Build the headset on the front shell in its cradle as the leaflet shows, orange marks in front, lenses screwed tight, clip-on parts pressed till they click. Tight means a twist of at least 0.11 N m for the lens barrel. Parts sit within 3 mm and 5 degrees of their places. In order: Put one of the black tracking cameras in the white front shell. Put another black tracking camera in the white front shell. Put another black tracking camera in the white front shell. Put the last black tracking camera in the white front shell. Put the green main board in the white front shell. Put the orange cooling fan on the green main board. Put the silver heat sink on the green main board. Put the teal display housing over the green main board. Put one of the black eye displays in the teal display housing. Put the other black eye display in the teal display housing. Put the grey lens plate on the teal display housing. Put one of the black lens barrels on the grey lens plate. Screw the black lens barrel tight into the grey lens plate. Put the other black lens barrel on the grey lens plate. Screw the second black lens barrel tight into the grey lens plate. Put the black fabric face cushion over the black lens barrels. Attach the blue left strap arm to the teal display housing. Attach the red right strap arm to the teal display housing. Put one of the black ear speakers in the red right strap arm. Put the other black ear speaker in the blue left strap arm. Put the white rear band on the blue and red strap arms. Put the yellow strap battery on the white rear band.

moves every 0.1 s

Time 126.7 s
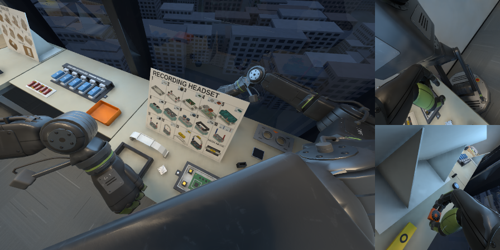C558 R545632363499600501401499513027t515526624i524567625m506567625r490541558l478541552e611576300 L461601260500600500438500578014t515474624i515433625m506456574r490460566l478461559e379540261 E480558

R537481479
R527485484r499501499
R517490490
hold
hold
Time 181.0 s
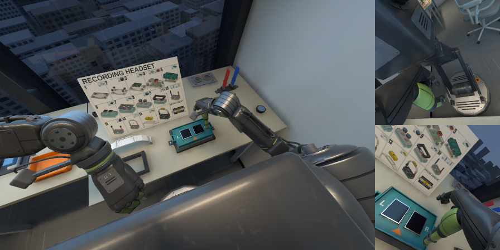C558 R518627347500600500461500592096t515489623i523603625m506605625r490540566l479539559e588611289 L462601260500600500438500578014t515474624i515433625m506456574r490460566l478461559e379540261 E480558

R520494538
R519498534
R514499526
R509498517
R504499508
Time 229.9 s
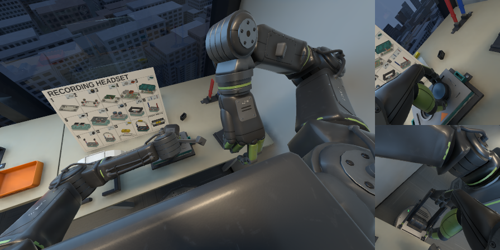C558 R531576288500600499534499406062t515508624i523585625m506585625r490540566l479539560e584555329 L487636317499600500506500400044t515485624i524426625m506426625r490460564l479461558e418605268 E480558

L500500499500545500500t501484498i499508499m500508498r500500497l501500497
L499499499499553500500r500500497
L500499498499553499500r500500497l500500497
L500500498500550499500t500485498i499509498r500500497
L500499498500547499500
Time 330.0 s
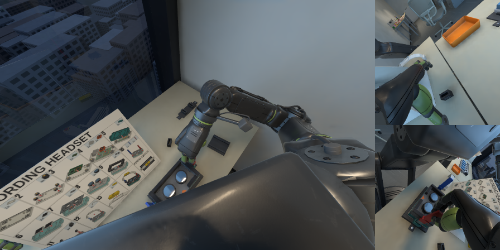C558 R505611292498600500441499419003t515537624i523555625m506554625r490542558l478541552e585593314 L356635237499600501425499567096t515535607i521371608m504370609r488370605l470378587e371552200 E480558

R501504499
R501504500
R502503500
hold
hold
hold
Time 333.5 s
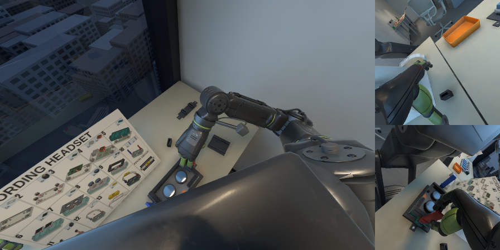C558 R505615292498600500441499419025t515527624i524566625m506566625r490541563l478539557e587595311 L356635237499600501425499567096t515535607i521371608m504370609r488370605l470378587e371552200 E480558

R502497500t500501500r500500502
R501486500500500499500l500500502
R500472501501502498500r500500502l500500502
R495458506500510499500r500499501
R488450514500519500500t500497500i500503500m500503500r500499501
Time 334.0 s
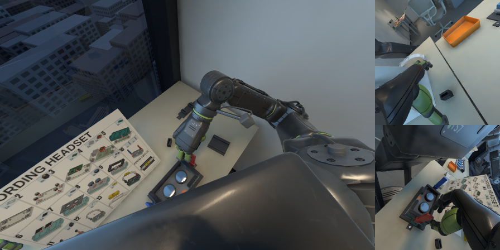C558 R503601294499600501433500426024t515527624i524566625m506566625r490541566l478539560e583591317 L356635237499600501425499567096t515535607i521371608m504370609r488370605l470378587e371552200 E480558

R478457527500523500500
R468472538500523500500
R462490544499523500500
R462506545500523501500
R468526539501523501500
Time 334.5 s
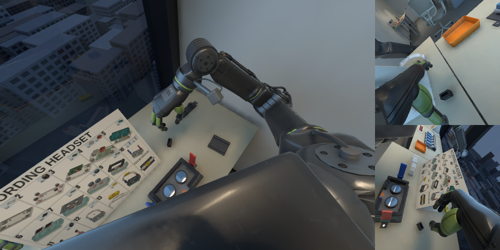C558 R485594315500600500408500462030t515525624i524569625m506569625r490540566l478539560e571584326 L356635237499600501425499567096t515535607i521371608m504370609r488370605l470378587e371552200 E480558

R476543529501523501500
R486555517501523501500
R495561508501523501500
R500559502501521500500
R502553499501518500500
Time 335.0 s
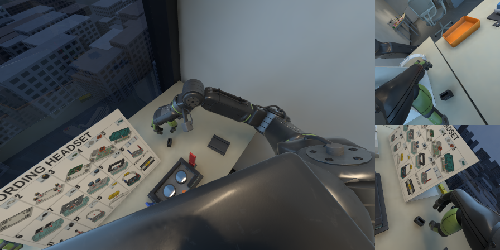C558 R478623322500600500400500502030t515525624i524569625m506569625r490540566l478539560e573597316 L356635237499600501425499567096t515535607i521371608m504370609r488370605l470378587e371552200 E480558

R502541498501513500500
R502528498501507500500
R501515499500503501500
R501506499500501501500
hold
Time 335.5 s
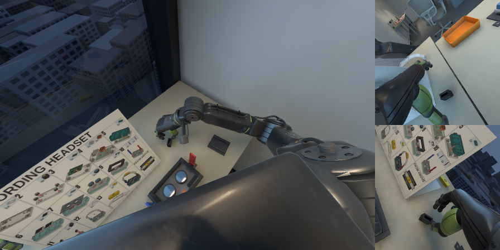C558 R479634322499600500401499512030t515525624i524569625m506569625r490540566l478539560e576603309 L356635237499600501425499567096t515535607i521371608m504370609r488370605l470378587e371552200 E480558

hold
hold
R501507499
R501515499500501499500
R501523499
R501526499
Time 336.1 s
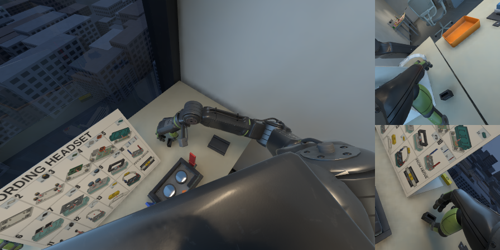C558 R479640322500600500401500513030t515525624i524569625m506569625r490540566l478539560e576605307 L356635237499600501425499567096t515535607i521371608m504370609r488370605l470378587e371552200 E480558

R501519500
R501510500t500505500i500496500m500496500
R501504500
Rt500505500i500496500
R501500499t500504500i500496500m500496500
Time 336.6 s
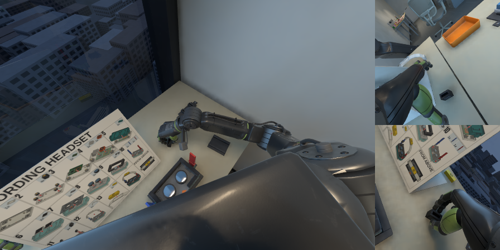C558 R478646322500600500401500513021t515529624i524565625m506566625r490540566l478539560e576606306 L356635237499600501425499567096t515535607i521371608m504370609r488370605l470378587e371552200 E480558

Rt500504500i500496500
R501499499500501500500i500496500m500496500
Rt500504500i500496500m500496500
Rt500499500i500501500m500496500
Rt500503499i500499500m500500499
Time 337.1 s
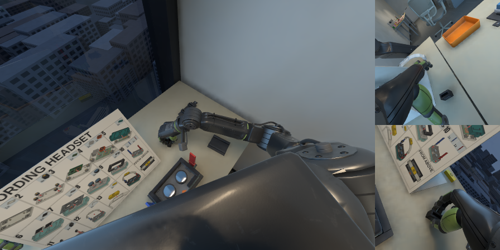C558 R478647322500600500401500514015t515531625i524561626m506561625r490540566l478539560e576607305 L356635237499600501425499567096t515535607i521371608m504370609r488370605l470378587e371552200 E480558

Rt500508498i499497499m500499499r500500498l501500498
Rt501510497i499496499m500498499r500500497
R501497500500499500500i499496499m500496499r500500497l501500497
R501486500500497500500t501508498i499495499r500500497
R501471500500493500500r500500497l501500497
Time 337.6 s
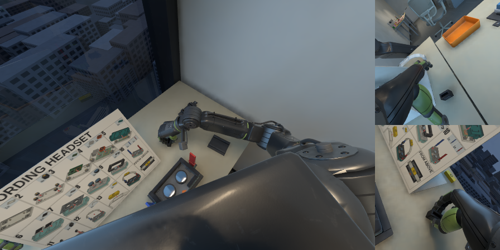C558 R478644322500600500401500512013t515533624i524561626m506562625r490540563l479539557e576606306 L356635237499600501425499567096t515535607i521371608m504370609r488370605l470378587e371552200 E480558

R501453500500485500500r500500497
R502441499500479500500
R505436495500476500500r500500497l500500498
R509437489499475500500
R518443480499474500500
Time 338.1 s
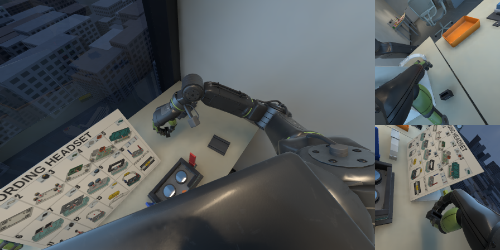C558 R480614320500600501403500475013t515533624i523561626m506561625r491540558l479539553e573592320 L356635237499600501425499567096t515535607i521371608m504370609r488370605l470378587e371552200 E480558

R527451470500474500500r499501498l500501498
R535462462500475500500e508487505
R539473457499475500500
R538483457499477499500r500502499l500501499
R534490461499480499500
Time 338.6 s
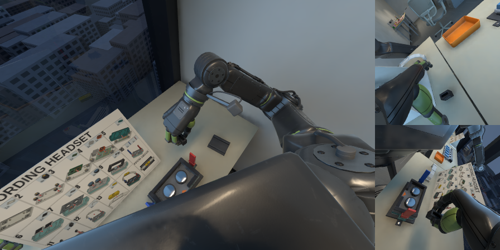C558 R498596300500600501425501434013t515533624i523561626m506561625r490541556l479541551e578585323 L356635237499600501425499567096t515535607i521371608m504370609r488370605l470378587e371552200 E480558

R524500473499486499500
R514508485499493500500
R507508493499497500500
R503503497
hold
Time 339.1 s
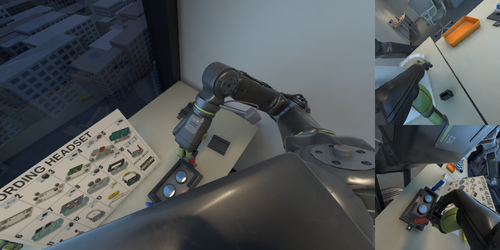C558 R504598292500600501435501424013t515533624i523561626m506561625r490542556l478541551e583586320 L356635237499600501425499567096t515535607i521371608m504370609r488370605l470378587e371552200 E480558

hold
R501500500
hold
R502500500499500500500
R503502500498500501500
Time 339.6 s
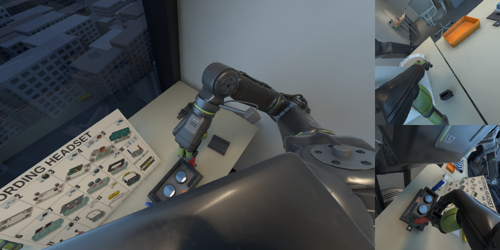C558 R505599292500600500435500424013t515533624i523561626m506561625r490542556l478541551e583586320 L356635237499600501425499567096t515535607i521371608m504370609r488370605l470378587e371552200 E480558

R504505500497501501500
R504507500
R503507499499500500500
R501506499
R501505500
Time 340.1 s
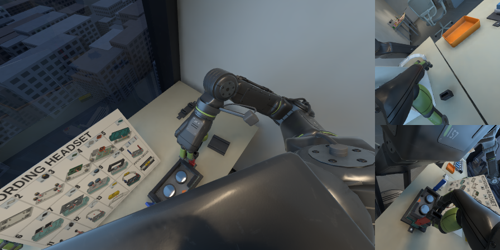C558 R505602292500600497434497425013t515533624i523561626m506561625r490542556l478541551e586588317 L356635237499600501425499567096t515535607i521371608m504370609r488370605l470378587e371552200 E480558

R501505500
R501505499
hold
hold
hold
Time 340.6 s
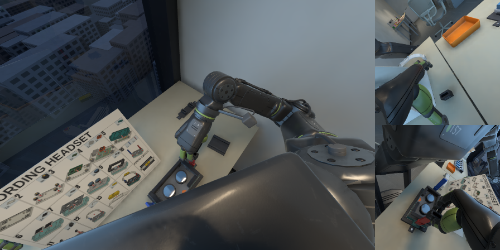C558 R505604292500600497434497425013t515533624i523561626m506561625r490542556l478541551e586588317 L356635237499600501425499567096t515535607i521371608m504370609r488370605l470378587e371552200 E480558

R502507500
R502515500
R501523499
R501528499
R501527500
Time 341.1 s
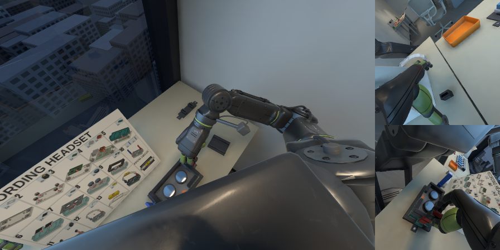C558 R505615292500600497434497425013t515533624i523561626m506561625r490542556l478541551e589592312 L356635237499600501425499567096t515535607i521371608m504370609r488370605l470378587e371552200 E480558

R502523500
R502517499
R501511499
R501507500
R501505500
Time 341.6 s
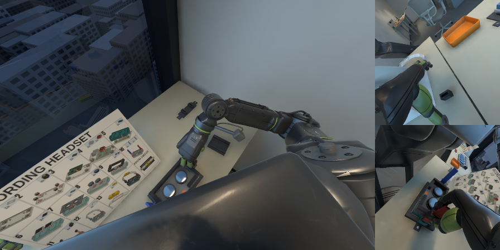C558 R505623292500600497434497425013t515533624i523561626m506561625r490542556l478541551e591594309 L356635237499600501425499567096t515535607i521371608m504370609r488370605l470378587e371552200 E480558

hold
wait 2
Lt500498502i500503503m500501501r500502501
Lt500492508i501510510m501507507r499520508l500505505
Lt501485512i502517513m501515512r500567502l503540519
Lt502481512i502518512m502519513r501580476l507573502
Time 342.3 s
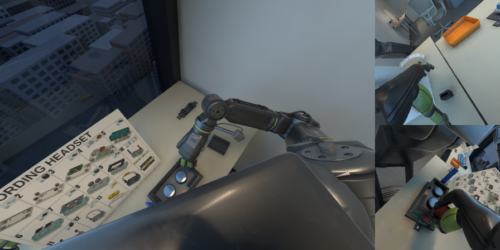C558 R505623292499600497434497425013t515533624i523561626m506561625r490542556l478541551e591594309 L356635238499600501425499567096t515531612i522377614m505374613r487384611l471382592e371552200 E480558

Lt501485509i501514508m501516510r503561453l508572467
Lr502524461l505539455
Lt499496501r501505482l502509474
Lt499499500l500500491
Lt499495501i500508501m500507500r500500498l500500496
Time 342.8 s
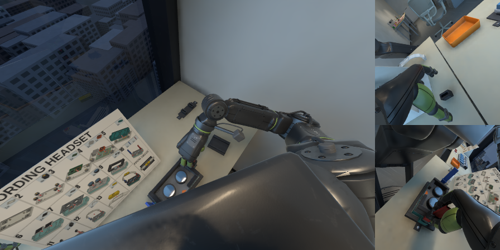C558 R505623292499600497434497425013t515533624i523561626m506561625r490542556l478541551e591594309 L356635238499600501425499567096t516512623i523394624m506393625r490460568l479461563e371552200 E480558

R501500499 L501498502t499483502i500516502m500512500
R501498499t501505499i500497499r500501500 L501498503499501501500t500483502i501514501m500512500
Rt500502500i500499500m500499500r500501500 Lt500487500i501511500m500512500
Rt500499500i500501500m500501500r500499500 Lt500490500i500510500m500512500
Rt500497500i500503500m500503500r500499500 Lt500489500i500510500m500512500
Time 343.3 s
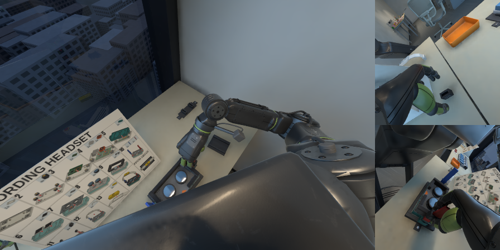C558 R505623292500600497434497425015t515532625i524561626m506562625r490543556l478541551e591594309 L356635238499600500426499567065t515493625i524414626m506412625r490460566l478461560e371553201 E480558

Rt500495500i500505500m500505500 Lt500488500i500511500m500512500
R501499500t500493500i500507500m500507500r500499504l500500503 Lt500490500i500511500m500512500
Rt500495500m500504500l500499503 Lt500491500i500507500m500512500
Rm500502500r500499507l501498506 Lt500497500i500506500m500505500
Rl500499503 Lt500497500m500504500
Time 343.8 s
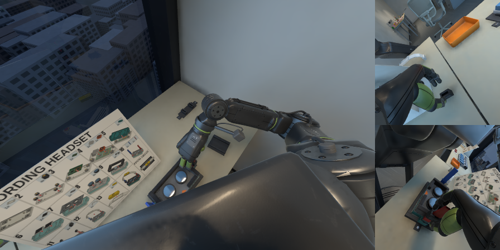C558 R505623292500600497434497425029t515525625i524569626m506568625r490541561l478540555e591594309 L356635238499600500426499567034t515478625i524428626m506429625r490460566l478461560e371553201 E480558

Rr500500504l500500503 Lt500498499i500503499m500502499
Rl500500502 Lt500491498i499505499m500505499r500500498l501500498
Rr500500502 Lt500496499i500502499m500502499r500500499l501500500
R501497499 Lt501492498i500504499m500503499r500500498l501500499
R501487499502500500500l500500501 Lt500503501i500498501m500498501r500500501l500500501
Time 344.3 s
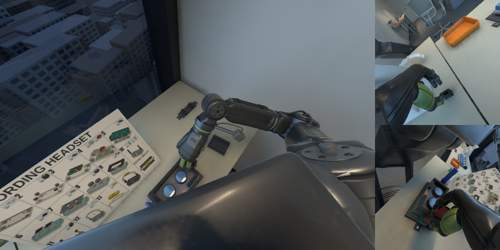C558 R505622292500600497434497425030t515525625i524569626m506569625r490540566l478539558e591594309 L356635238499600500426499567022t515471623i524434624m506433624r490460565l479461559e371553201 E480558

R500475501504500500500
R492463507
R484457514t500495500i500505500m500506500l501500501
R476465521500500500500t500494500i500506500
R472478525
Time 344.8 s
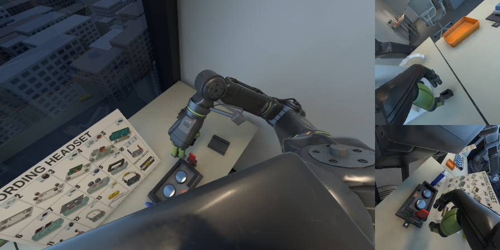C558 R498605298499600501434500425037t515521625i524573626m507573625r490540566l479539560e579589320 L356635238499600500426499567028t515475624i523432626m506431625r490460566l479461560e371553201 E480558

R477487521
R484492514
R492496507
R498498503
hold
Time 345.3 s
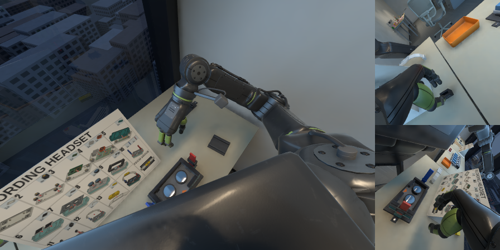C558 R490601305500600500434500425041t514519625i524575626m507574625r490540566l479539560e570587324 L356635238499600500426499567028t515475624i523432626m506431625r490460566l479461560e371552201 E480558

hold
hold
hold
L503505501500500499500
L504513502
L504522502500500499500
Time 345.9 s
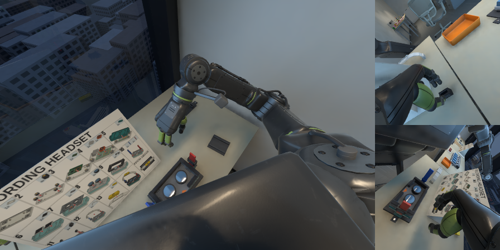C558 R490601305500600501434500425041t514519625i524575626m507574625r490540566l479539560e570587325 L357638239500600500426500567028t515475624i523432626m506431625r490460566l479461560e371554202 E480558

L503526502500500499500
L502519500
L501510499t500495500i500506500m500505500
L501503499
L502500500t500495500i500507500m500505500
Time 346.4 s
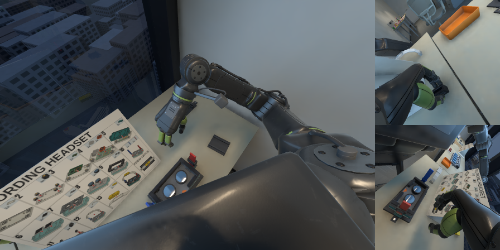C558 R490601305500600501434500425041t514519625i524575626m507574625r490540566l479539560e570587324 L357647239501600500426501567019t515471624i523437626m506435626r490460566l479461560e371559206 E480558

L502499500t500496500i500507500m500505500
Lt500496500i500507500m500505500
Lt500501500i500502499m500506500
Lt500498499i500504498m500501499
Lt501492498i499505498m500502498r500500499l500500499
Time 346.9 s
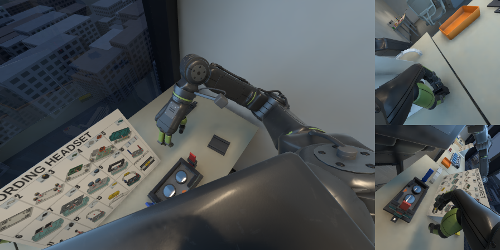C558 R490601305500600501434500425041t514519625i524575626m507574625r490540566l479539560e570587324 L357647239501600500426501567014t515471625i524442625m506440625r490460566l479461560e371559206 E480558

R501499499 Lt501488497i499505499m500502498r500500497l501500497
hold
Li499506499r500500497l501499497
Li499506498m500504499r500500497l501499497
hold
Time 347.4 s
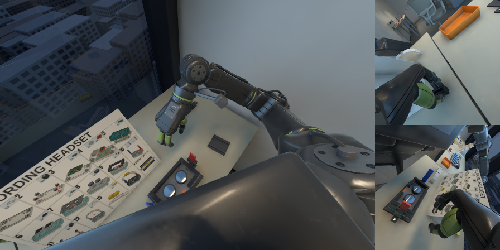C558 R490601305500600501434500425041t514519625i524575626m507574625r490540566l479539560e570587324 L357647239501600500426501567013t515469624i524442626m506440625r490460561l479460555e371559206 E480558

L501494499r500500497l500500498
L501485499
L501480500r500499497l500500498
L501480500
L500485500
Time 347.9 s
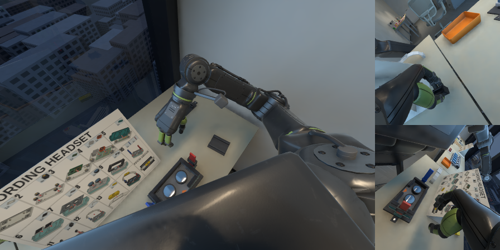C558 R490601305500600501434500425041t514519625i524575626m507574625r490540566l479539560e570587324 L357640239501600500426500567013t515469624i524442626m506440625r490459558l479460552e371555203 E480558

L501492499r500499498l500499499
hold
hold
Lt502491497r499498499l500499499 B500500501
B496496508
B489490521
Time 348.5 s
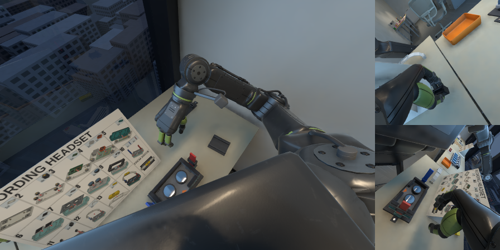C558 R490601305500600500434500425041t514519625i524575626m507574625r490540566l479539560e570587324 L358639239501600500426501567013t515469624i524442626m506440625r490457556l478458551e372555202 E480558

B481482535
B475475548
B469469559
B466466567
B464464571
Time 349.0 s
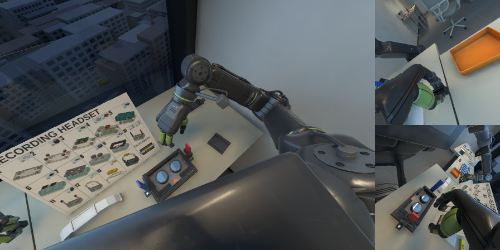C558 R491601305500600501434500425041t514519625i524575626m507574625r490540566l479539560e571587324 L358638239501600500426501567013t515469624i524442626m506440625r490457556l478458551e371554202 E480558

B464463572
B465464570
B467466564
B471471556
B477477546
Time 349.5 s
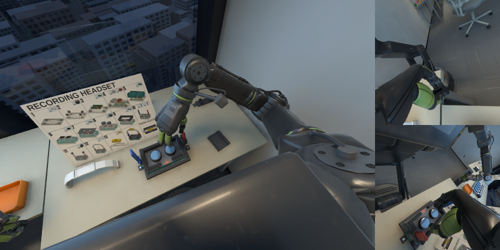C558 R490601305499600501434500425041t514519625i524575626m507574625r490540566l479539560e569587325 L357638240501600500426500567013t515469624i524442626m506440625r490457556l478458551e370555203 E480558

B483484533
B491491518
hold
hold
hold
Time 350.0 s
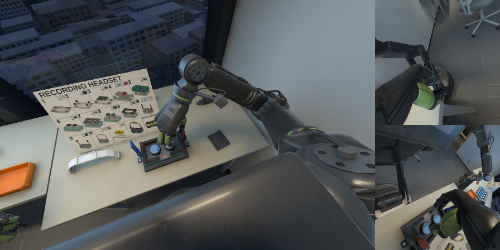C558 R490601305499600501434500425041t514519625i524575626m507574625r490540566l479539560e569587325 L357638239501600500426500567013t515469624i524442626m506440625r490457556l478458551e370555203 E480558

hold
hold
hold
hold
hold
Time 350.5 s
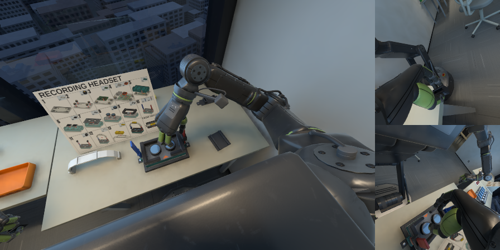C558 R490601305500600501434500425041t514519625i524575626m507574625r490540566l479539560e570587325 L357638239501600500426500567013t515469624i524442626m506440625r490457556l478458551e371555203 E480558

hold
L501499500
L506496502500498500500
L516491509500495500500
L528485517500491500500
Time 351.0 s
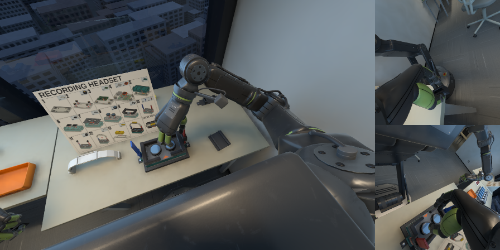C558 R490601305500600501434500425041t514519625i524575626m507574625r490540566l479539560e570587325 L360637241501600500424501565013t515469624i524442626m506440625r490457556l478458551e371554202 E480558

L541479526500487500500
L548475531500484500500
L550474533500484500500
L551474533500483499500
L551474533500483499500
